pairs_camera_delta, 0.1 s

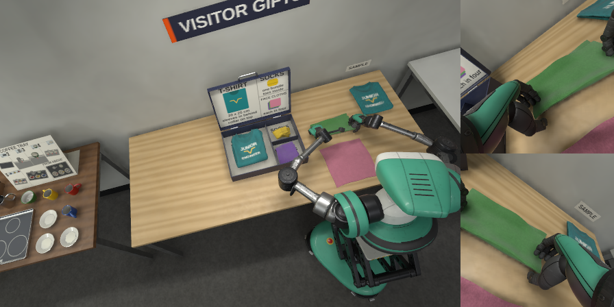R 746 -160 1608, 7 48 88, -18 -86 48, 38, tips 15 20 124, 21 73 125, 4 73 125, -12 74 122, -28 75 109. L 542 -104 1615, 24 43 87, 19 86 -48, 38, tips 15 -20 124, 21 -73 125, 4 -73 125, -12 -74 121, -28 -76 110. Base. Camera 2270, -16 -46 -87

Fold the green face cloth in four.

R: position x=+2 y=+3 z=+5 rotation rx=-0.1 ry=+0.0 rz=+0.0 grip=+1 thumb thumb_x=+0 thumb_y=-1 thumb_z=+0 index index_x=+0 index_y=+0 index_z=+0 middle middle_x=+0 middle_y=+0 middle_z=+0 ring ring_x=+0 ring_y=+0 ring_z=+0 little little_x=+0 little_y=+0 little_z=+0 | L: position x=+1 y=+2 z=+5 rotation rx=+0.0 ry=-0.1 rz=+0.0 grip=+1 thumb thumb_x=+0 thumb_y=+0 thumb_z=+0 index index_x=+0 index_y=+0 index_z=+0 middle middle_x=+0 middle_y=+0 middle_z=+1 ring ring_x=+0 ring_y=+0 ring_z=+0 little little_x=+0 little_y=+0 little_z=+0 | base forward=+0 left=+0 turn_left=+0.0
